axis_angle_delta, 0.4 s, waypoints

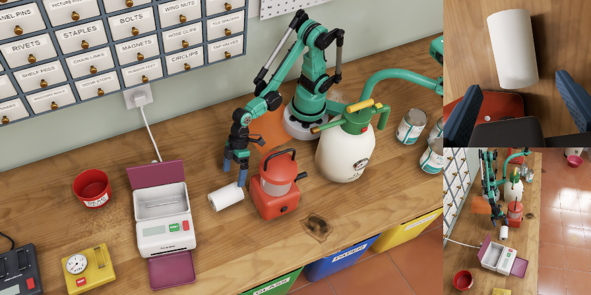R 328 -125 86, 45 6 -89, -59 -73 -34, 76. Camera 954 99 1123, -55 -23 -81, -38 93 -1

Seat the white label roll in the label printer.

position: 2.7 0.5 -5.3; rotation: -0.05 0.20 -0.98 0.4
